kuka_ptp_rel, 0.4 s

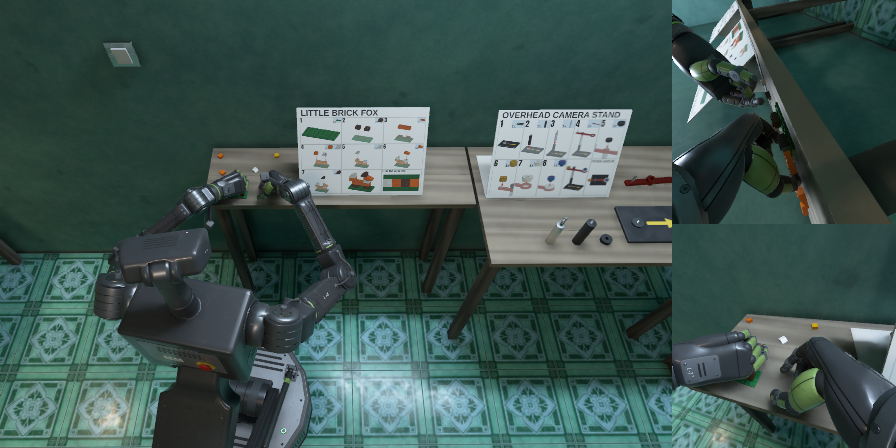R joints 52 20 -38 94 55 -70 50, 560 6 808, -11 64 -76, 99 16 -1, 16, tips 15 25 125, 16 68 125, 6 44 74, -10 40 66, -21 39 60. L joints 41 28 -41 107 21 -55 -43, 610 110 790, 84 26 -47, -29 96 0, 30, tips 15 -12 124, 15 -70 125, 7 -45 63, -10 -43 56, -22 -42 51. Torso joints 221. Base. Camera -354 -431 2108, 54 10 -84, 19 -98 0

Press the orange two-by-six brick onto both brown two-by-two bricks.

R: PTP_REL {A1 -0.02, A2 0.03, A3 0.01, A4 0.12, A5 -0.02, A6 -0.03, A7 0.06}
R: GRIP(16.0)
L: PTP_REL {A1 0.09, A2 0.02, A3 0.03, A4 0.15, A5 0.06, A6 -0.18, A7 0.03}
L: GRIP(42.9)
L: SET_thumb({thumb_x -1.9, thumb_y 17.6, thumb_z 0.1})
L: SET_index({index_x -1.2, index_y -21.7, index_z 1.7})
L: SET_middle({middle_x 0.0, middle_y 1.1, middle_z 3.0})
L: SET_ring({ring_x 0.2, ring_y 1.3, ring_z 2.2})
